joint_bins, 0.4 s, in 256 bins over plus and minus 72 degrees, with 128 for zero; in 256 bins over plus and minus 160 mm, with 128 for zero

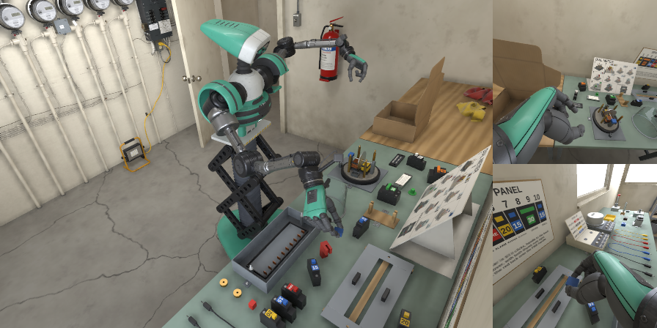R joints 52 22 6 72 -12 -78 77, 668 -496 233, 60 7 -80, 12 -99 0, 7, tips 17 32 125, 15 62 126, 7 45 65, -10 42 58, -21 41 53. L joints 69 110 -56 113 132 -49 22, 416 372 344, 12 -70 -70, -98 -18 1, 15, tips 15 -26 125, 15 -68 126, 6 -43 74, -10 -40 66, -21 -39 59. Torso joints 311. Base. Camera 858 -1123 912, -51 65 -57, 82 57 -9

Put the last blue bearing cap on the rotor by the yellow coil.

128 128 128 129 128 128 128 0 128 128 128 128 128 128 128 128 128 128 128 128 128 128 128 128 129 128 129 128 128 128 40 128 128 128 128 128 128 128 128 128 128 128 128 128 128 128 128 152 199 109
